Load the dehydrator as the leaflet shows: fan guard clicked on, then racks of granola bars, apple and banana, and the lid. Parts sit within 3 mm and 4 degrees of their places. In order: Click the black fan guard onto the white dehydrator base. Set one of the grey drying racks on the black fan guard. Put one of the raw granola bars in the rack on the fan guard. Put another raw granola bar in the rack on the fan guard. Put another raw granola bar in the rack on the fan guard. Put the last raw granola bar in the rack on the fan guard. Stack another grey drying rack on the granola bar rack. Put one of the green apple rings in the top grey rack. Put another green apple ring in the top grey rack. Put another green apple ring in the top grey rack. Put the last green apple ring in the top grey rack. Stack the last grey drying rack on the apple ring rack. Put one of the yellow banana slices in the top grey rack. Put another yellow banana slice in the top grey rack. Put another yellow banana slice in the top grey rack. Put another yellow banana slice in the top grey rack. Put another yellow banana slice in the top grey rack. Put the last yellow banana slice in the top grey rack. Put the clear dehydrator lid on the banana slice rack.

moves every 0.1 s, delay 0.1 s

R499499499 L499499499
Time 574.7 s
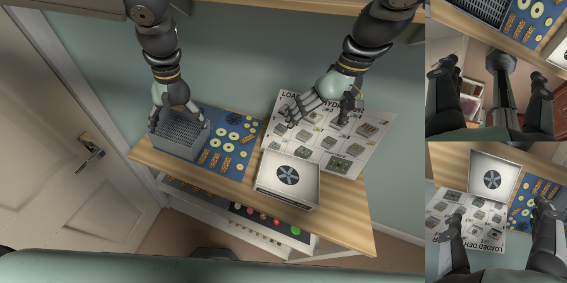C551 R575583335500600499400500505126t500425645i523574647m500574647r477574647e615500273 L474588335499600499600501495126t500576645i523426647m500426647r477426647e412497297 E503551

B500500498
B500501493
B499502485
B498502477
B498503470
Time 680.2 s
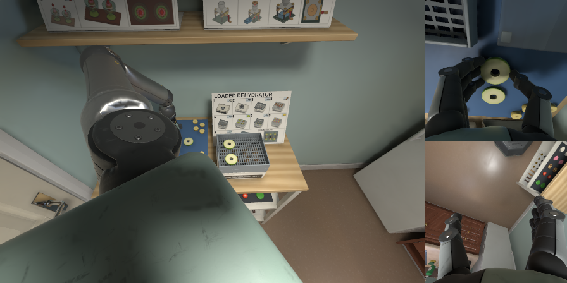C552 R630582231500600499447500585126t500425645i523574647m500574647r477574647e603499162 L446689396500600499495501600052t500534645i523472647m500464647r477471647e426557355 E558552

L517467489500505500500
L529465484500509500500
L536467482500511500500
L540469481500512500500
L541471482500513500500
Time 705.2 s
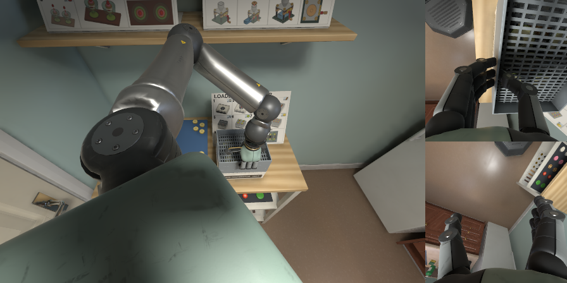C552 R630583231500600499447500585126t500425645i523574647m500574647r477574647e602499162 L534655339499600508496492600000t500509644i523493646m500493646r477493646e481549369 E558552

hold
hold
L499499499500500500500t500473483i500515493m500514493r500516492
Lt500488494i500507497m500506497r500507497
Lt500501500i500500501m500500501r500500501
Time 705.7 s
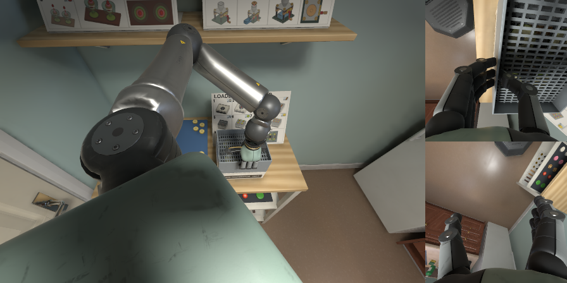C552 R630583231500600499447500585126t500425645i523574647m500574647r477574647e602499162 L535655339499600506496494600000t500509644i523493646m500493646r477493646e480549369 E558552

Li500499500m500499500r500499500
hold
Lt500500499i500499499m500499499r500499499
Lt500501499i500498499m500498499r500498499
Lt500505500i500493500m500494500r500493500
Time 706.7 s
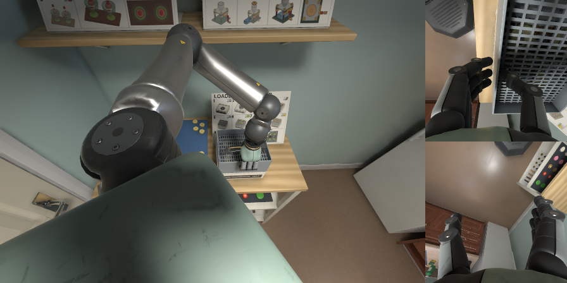C552 R630583231500600499447500585126t500425645i523574647m500574647r477574647e602499162 L535655339499600506496494600013t500517644i523485647m500486646r477485647e480549369 E558552

L486473504499493500500t500505500i500494499m500494500r500495500
L469476510499486500500t500508500i500491500m500491500r500491500
L457484514499480499500t500511500i500489500m500489500r500489500
L451492517498476499500t500510500i500491500m500490500r500490500
L449497518498474500500i500494500m500494500r500494500
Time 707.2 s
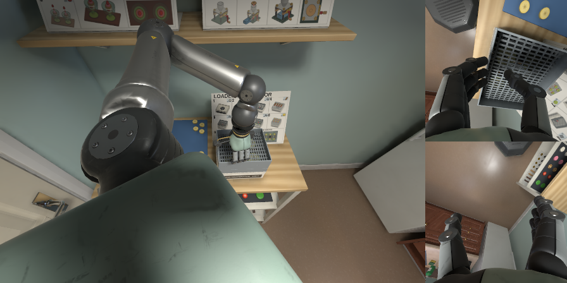C552 R630583231499600499447500585126t500425645i523574647m500574647r477574647e602499162 L520643344499600504472496596032t500525645i523475647m500475647r477475647e462547369 E558552

L452497517498475500500
L465497512499481500500
L479498506500489500500
L489498503500494501500
L491498502500494501500
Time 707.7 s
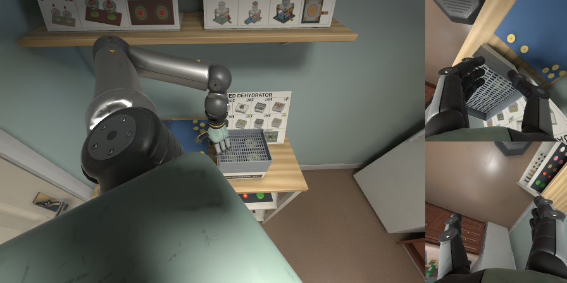C552 R630583231500600499447500585126t500425645i523574647m500574647r477574647e603499163 L502643351499600501441498581041t500530645i523471647m500471647r477471647e435553360 E558552

L490498502500494500500
L488498502500495499500
Re500500502 L487497503500494500500e488497493
L487497504500494500500
L484499505500492500500
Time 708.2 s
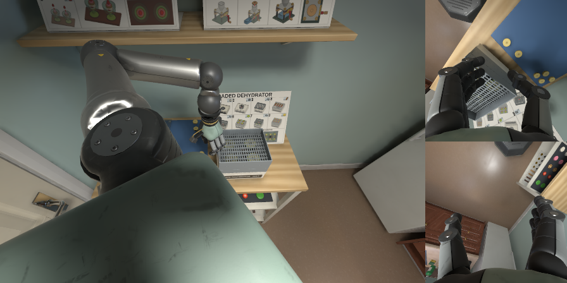C552 R630583231500600499447500585126t500425645i523574647m500574647r477574647e602499163 L497642352499600501434499575041t500530645i523471647m500471647r477471647e428555356 E558552

L476505508500488500500
Re501501502 L471515509499487499500e477494483
L480531505499492499500
L492545501500497500500
L500551499
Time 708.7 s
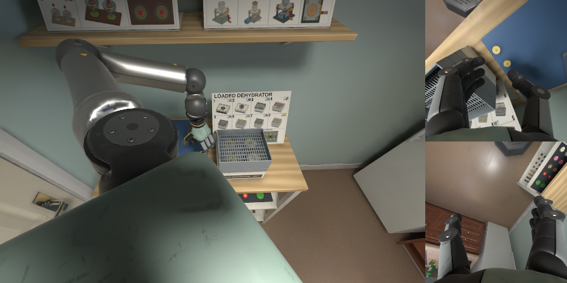C552 R630582231500600499447500585126t500425645i523574647m500574647r477574647e603499163 L486649356500600499421500561042t500530645i523471647m500471647r477471647e419552350 E558552

L501551499
L501546499
L499541498
L498533498
L499524498
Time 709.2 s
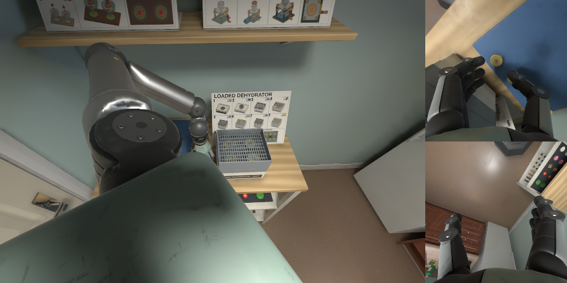C552 R630582231500600499447500585126t500425645i523574647m500574647r477574647e602499162 L486678356499600499421500561042t500530645i523471647m500471647r477471647e429556357 E558552

L500512498
hold
L500499499
hold
L499501499
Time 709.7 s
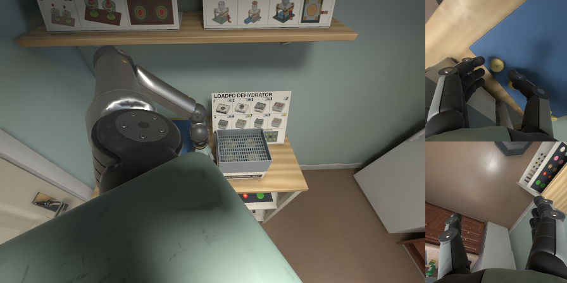C552 R630582231500600499447500585126t500425645i523574647m500574647r477574647e602499163 L486683356500600499421500561042t500530645i523471647m500471647r477471647e432559359 E558552

L499510499
L499518500500500499500
L500516500
L500511499t500498500i500502500m500502500r500502500
L500505499t500495500i500506500m500506500r500506500
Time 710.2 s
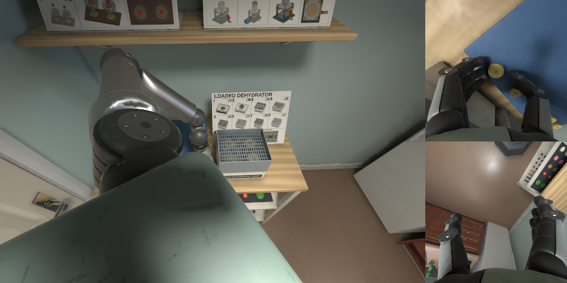C552 R630582231500600499447500585126t500425645i523574647m500574647r477574647e602499163 L486689356500600499421501561041t500530645i523471647m500471647r477471647e435561360 E558552

L499502498t500491500i500509500m500509500r500509500
Li500503500m500503500r500507500
Lt500496499i500501499m500501499r500501499
Lt500494498i500502499m500503499r500501499
hold
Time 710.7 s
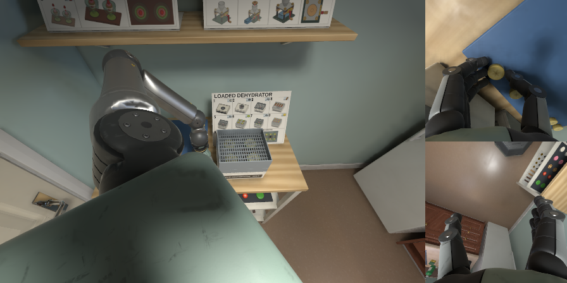C552 R630582231500600499447500585126t500425645i523574647m500574647r477574647e603499163 L486690356500600499421501561030t500525645i523478646m500477646r477479646e436562360 E558552

L500496499
L500484499t500497499
L499470499t500499500
L499457499
L499450499
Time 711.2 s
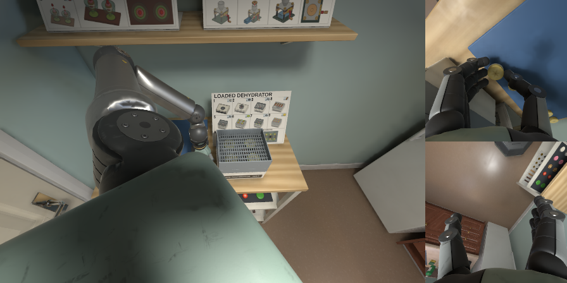C552 R630582231500600499447500585126t500425645i523574647m500574647r477574647e602499162 L486684356501600499421501561028t500523644i523480646m500477646r477479646e432559358 E558552

L500448499m500502500
Re501500503 L501449501e482493488
L504452507500499501500
L510457517500496501500m500503499
L516468529499489500500
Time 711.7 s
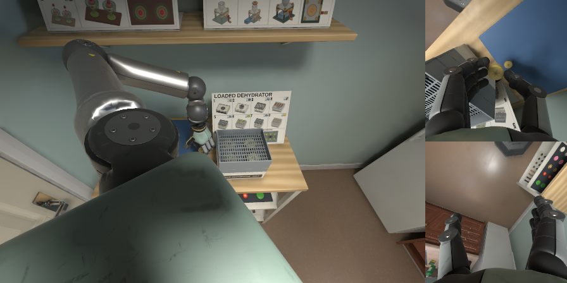C552 R630582231500600499447500585126t500425645i523574647m500574647r477574647e603499163 L487657358501600500420501560028t500523644i523480646m500477647r477479646e421553352 E558552

L522479537499481500500
L527487539500474501500
L529492535501470501500
L529495524501468500500
L526496511500468500500
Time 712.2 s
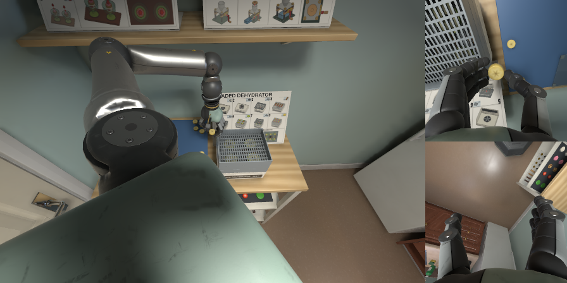C552 R630583231500600499447500585126t500425645i523574647m500574647r477574647e602499162 L500646378500600500402500519027t500523644i523480646m500478646r477479646e432554359 E558552

L523497497500468500500
L521499485501468500500
L519502471501468500500
L517505460500469500500
L513508455500473500500e514503505
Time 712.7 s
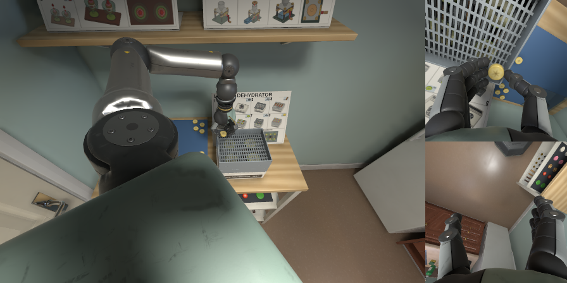C552 R630582231500600499447500585126t500425645i523574647m500574647r477574647e602499162 L513646372499600500409500459027t500523644i523480646m500478646r477479646e443556364 E558552

L510510453500476500500e516502505
L507510459500484500500
L504511468500491499500
L501513483
L500513494499499500500
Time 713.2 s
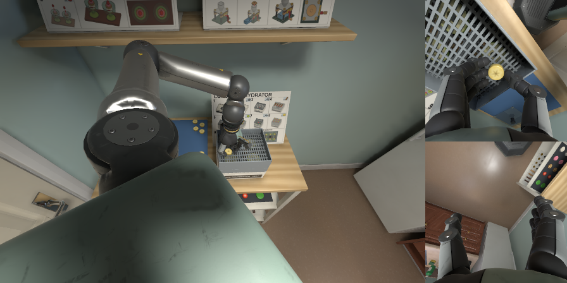C552 R630583231500600499447500585126t500425645i523574647m500574647r477574647e602499163 L517652353499600501425500433027t500523644i523480646m500478646r477479646e450558366 E558552

L499508500
L499502500
hold
hold
Lt500499500m500502500
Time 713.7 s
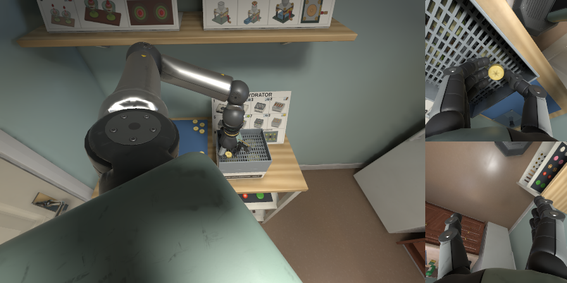C552 R630583231500600499447500585126t500425645i523574647m500574647r477574647e602499162 L517656351499600500426499433027t500523644i523480646m500478646r477479646e451560366 E558552

L499500499m500501500
L499501499t500501500m500499500
Li500499500r500499500
Lt500502500i500498500m500499500r500498500
Lm500499500
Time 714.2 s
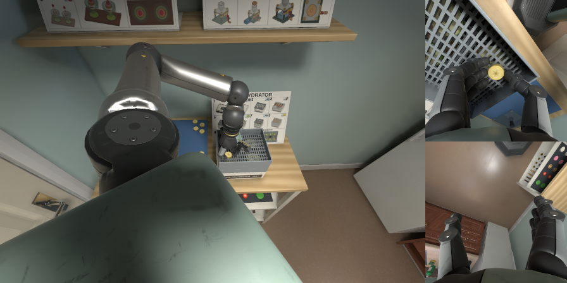C552 R630583231500600499447500585126t500425645i523574647m500574647r477574647e602499162 L517656351499600500426499433029t500524645i523479646m500477647r477479646e451560366 E558552

Lt500504500i500496500m500496500r500496500
Lt500503500
Lt500503500i500496500r500497500
Li500497501r500497501
L500499499
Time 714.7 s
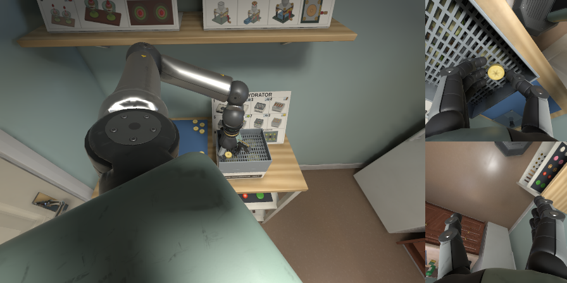C552 R630583231500600499447500585126t500425645i523574647m500574647r477574647e602499162 L517656351499600500426500433037t500528645i523475646m500473647r477475646e451560366 E558552

L500497499t500501500
L500487499i500499500
L497477498t500502500i500498500m500498500r500498500
L485474494501503500500
L471476490500506500500
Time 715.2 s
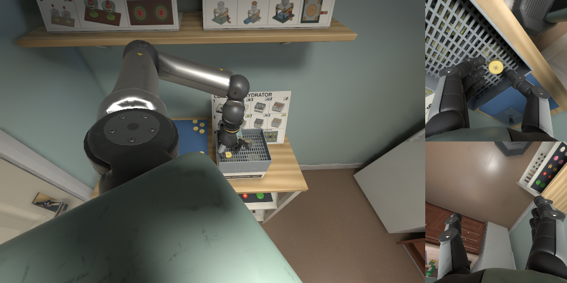C552 R630583231500600499447500585126t500425645i523574647m500574647r477574647e602499162 L516650351500600500426500433039t500529645i523472647m500472647r477472647e449558366 E558552

L460482492500509500500
L454489496500513500500
L454494505500515501500
L458496515500516501500
L468501527500516500500
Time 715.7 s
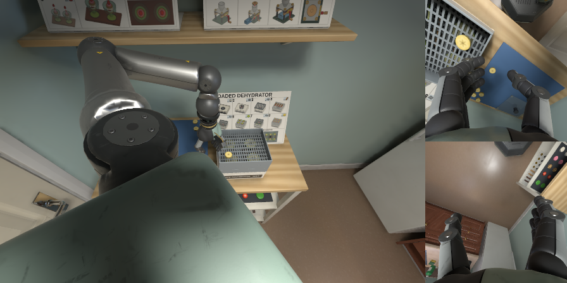C552 R630582231500600499447500585126t500425645i523574647m500574647r477574647e603499163 L494643351500600500413500451041t500530645i523471647m500471647r477471647e428553356 E558552

L475506537500516500500
L484512540500515501500
L491519541500513501500
L496530532500508500500
L498539522501504500500
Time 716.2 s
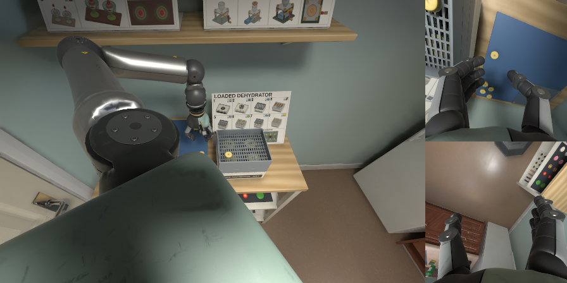C552 R630583231500600499447500585126t500425645i523574647m500574647r477574647e603499163 L484650371499600499403499476041t500530645i523471647m500471647r477471647e420551351 E558552

L499544511
L500546501
L500543497
L500537498
L500531498
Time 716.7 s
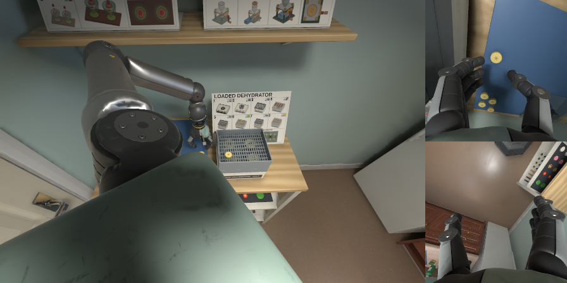C552 R630583231500600499447500585126t500425645i523574647m500574647r477574647e603499162 L484674375499600499402499478041t500530645i523471647m500471647r477471647e429555357 E558552

L499524498
L499512498
hold
hold
hold
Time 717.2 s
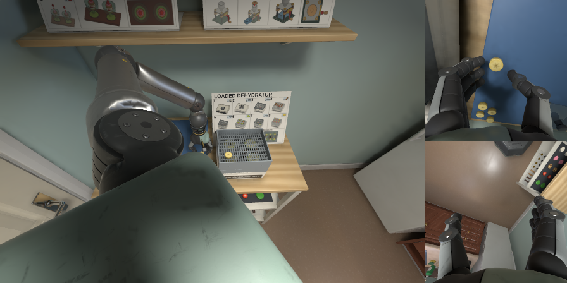C552 R630583231500600499447500585126t500425645i523574647m500574647r477574647e603499162 L484683375499600500402499478041t500530645i523471647m500471647r477471647e433559359 E558552

hold
L501509499500501499500
L501519499
L500518499
L500512499t500499500i500502500m500502500r500502500
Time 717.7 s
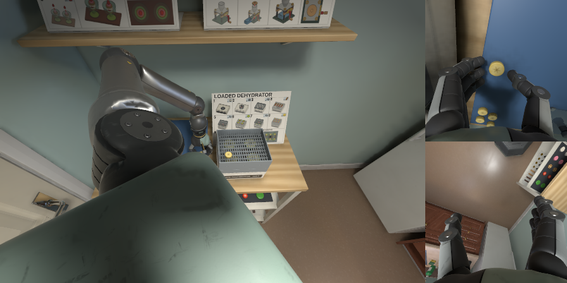C552 R630583231500600499447500585126t500425645i523574647m500574647r477574647e603499163 L484688375500600500402500479041t500530645i523471647m500471647r477471647e435560360 E558552

L499505499t500495500i500505500m500505500r500506500
L499501499t500492500i500509500m500509500r500509500
Lt500490500i500507500m500507500r500505500
Lt500496500i500505500m500505500r500505500
Lt500501500i500502500m500501500r500502500
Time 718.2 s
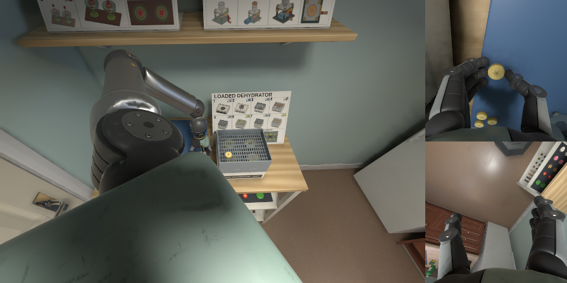C552 R630583231500600499447500585126t500425645i523574647m500574647r477574647e603499163 L484691375500600500402500479029t500524645i523479647m500477647r477478647e437562361 E558552

Lt500498499m500503499r500502499
L500497499t500495498i500501499m500504498r500502499
L500486499t500495499m500503499r500501499
L500472499
L499459499t500497499m500504499
